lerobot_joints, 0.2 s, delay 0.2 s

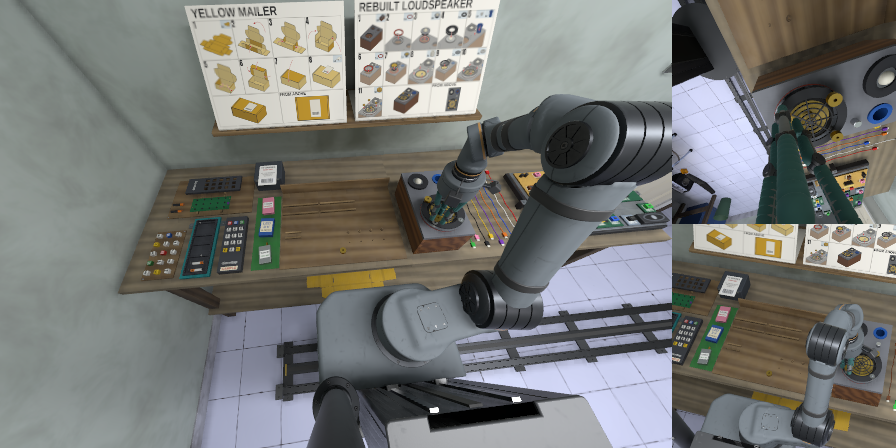R joints 82 -75 15 120 -19 52 -133, 376 -212 1007, 0 -6 -100, 91 42 -3, 23. Torso joints 795. Base. Camera 8 162 1614, 52 -5 -85, -10 -100 0
{"j1.pos": 82.4, "j2.pos": -75.1, "j3.pos": 15.0, "j4.pos": 119.7, "j5.pos": -18.9, "j6.pos": 52.5, "j7.pos": -132.7, "grip.pos": 18, "t1.pos": 794.8, "forward.pos": 0.0, "left.pos": 0.0, "turn_left.pos": 0.0}

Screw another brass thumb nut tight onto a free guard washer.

{"j1.pos": 85.0, "j2.pos": -80.0, "j3.pos": 16.9, "j4.pos": 119.9, "j5.pos": -21.3, "j6.pos": 50.0, "j7.pos": -127.3, "grip.pos": 11, "t1.pos": 794.6, "forward.pos": 0.0, "left.pos": -0.1, "turn_left.pos": 0.0}
